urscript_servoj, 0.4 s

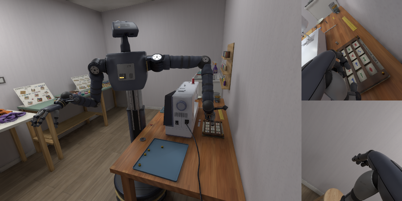R joints -20 18 28 132 23 -50 4, 449 -410 303, 52 -11 -85, 83 -17 53, 96, tips 15 -12 123, 21 106 124, 4 106 125, -13 107 122, -28 104 102. L joints 53 90 -112 95 -112 71 0, 152 619 109, 0 12 -99, 93 -37 -4, 20, tips 17 -23 107, 17 -72 108, 6 -44 74, -10 -41 66, -21 -39 59. Torso joints 821. Base. Camera 1161 228 644, -95 -6 -30, -4 100 -7
servoj([-0.3413, 0.3057, 0.4871, 2.2996, 0.4100, -0.8674, 0.0631]) # right
rq_move(0) # right
set_thumb([0.015, -0.012, 0.123]) # right
set_index([0.021, 0.106, 0.124]) # right
set_middle([0.004, 0.106, 0.125]) # right
set_ring([-0.013, 0.107, 0.122]) # right
set_little([-0.028, 0.104, 0.102]) # right
servoj([0.9227, 1.5625, -1.9483, 1.6629, -1.9492, 1.2306, -0.0031]) # left
rq_move(201) # left
set_thumb([0.017, -0.023, 0.107]) # left
set_index([0.017, -0.072, 0.108]) # left
set_middle([0.006, -0.044, 0.074]) # left
set_ring([-0.010, -0.041, 0.066]) # left
set_little([-0.021, -0.039, 0.059]) # left
set_torso([0.821])
set_base([0.000, 0.000, 0.0000])

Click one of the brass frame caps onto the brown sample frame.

servoj([-0.3377, 0.3079, 0.4874, 2.3011, 0.4100, -0.8729, 0.0650]) # right
servoj([0.9397, 1.5494, -1.9241, 1.6694, -1.9412, 1.2763, 0.0000]) # left
set_thumb([0.016, -0.022, 0.107]) # left
set_index([0.017, -0.071, 0.107]) # left
set_torso([0.820])
set_base([0.000, 0.000, -0.0003])
